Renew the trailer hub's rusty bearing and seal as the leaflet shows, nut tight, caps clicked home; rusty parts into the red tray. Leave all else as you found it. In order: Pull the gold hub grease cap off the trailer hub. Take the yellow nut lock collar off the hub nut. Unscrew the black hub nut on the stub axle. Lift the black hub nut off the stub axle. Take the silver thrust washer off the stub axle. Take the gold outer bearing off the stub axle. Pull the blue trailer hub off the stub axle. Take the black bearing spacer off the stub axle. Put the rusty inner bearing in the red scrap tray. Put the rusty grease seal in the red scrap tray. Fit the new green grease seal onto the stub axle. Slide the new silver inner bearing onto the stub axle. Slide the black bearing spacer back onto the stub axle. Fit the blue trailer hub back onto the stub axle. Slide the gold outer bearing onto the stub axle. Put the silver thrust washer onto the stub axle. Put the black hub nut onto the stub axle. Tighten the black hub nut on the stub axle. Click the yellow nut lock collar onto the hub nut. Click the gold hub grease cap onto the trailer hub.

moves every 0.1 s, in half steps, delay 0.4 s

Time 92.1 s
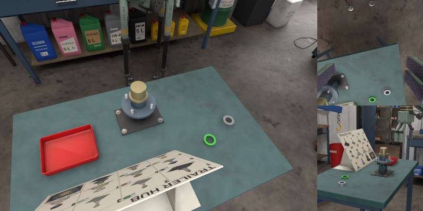C554 R541587429500600500599500515120e462570442

B554480501
B551481501
B544483500
B532488500
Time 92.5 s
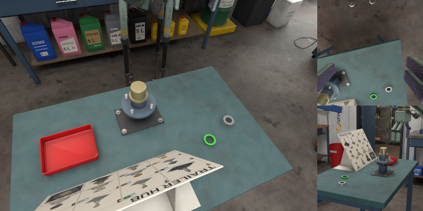C554 R539587420500600500599500515120e460569433

B517493500
hold
hold
hold
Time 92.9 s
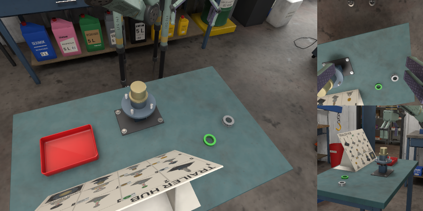C554 R534587397500600500599500515120e456570410

hold
hold
hold
R485500487500514500460
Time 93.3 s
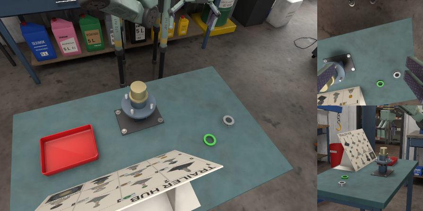C554 R533587393500600500599500515120e455570406

R470500470500532500460
R454502455500556500460
R446504448500576500460
R446506446500586500460
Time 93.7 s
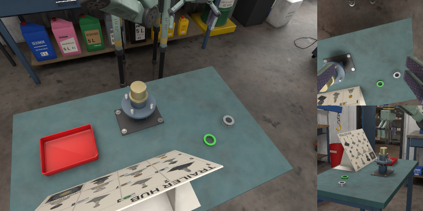C554 R533587393500600500599500515120e455570406

R450508451500588500463e474488530
R453508453498590501500e479496521
R456508454498590501500e483500515
R458508458500588500500e485502511
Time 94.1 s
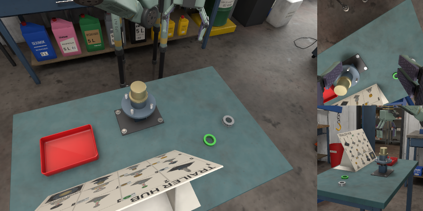C554 R525588385500600500597500478096e449568410

R458512458500588500500e485502510
R458512458498588501500e486502509
R455514457498588501500e488502508
R454516455500590500500e490504507
